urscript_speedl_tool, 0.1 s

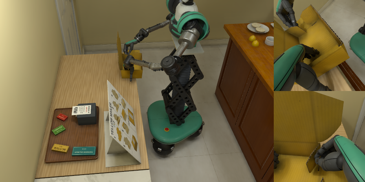R -68 1186 1781, -13 74 -66, -99 -5 14, 0, tips 15 46 123, 21 54 126, 3 50 125, -13 51 122, -27 53 109. L -38 1226 1562, -1 100 -6, 1 -6 -100, 96, tips 15 12 123, 21 -104 125, 4 -107 125, -13 -107 121, -28 -104 102. Base. Camera 2126, 0 66 75, 100 0 0

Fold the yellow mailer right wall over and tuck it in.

speedl(in_tool([0.035, -0.001, 0.042, -0.44, -0.06, 0.56]), a=5) # right
rq_move(255) # right
set_thumb([0.000, 0.000, 0.000]) # right
set_index([0.000, 0.000, 0.000]) # right
set_middle([0.000, 0.000, 0.000]) # right
set_ring([0.000, 0.000, 0.000]) # right
set_little([0.000, 0.000, 0.000]) # right
speedl(in_tool([0.000, 0.000, 0.000, 0.00, 0.00, 0.00]), a=5) # left
rq_move(0) # left
set_thumb([0.000, 0.000, 0.000]) # left
set_index([0.000, 0.000, 0.000]) # left
set_middle([0.000, 0.000, 0.000]) # left
set_ring([0.000, 0.000, 0.000]) # left
set_little([0.000, 0.000, 0.000]) # left
set_base([0.000, 0.000, 0.00])
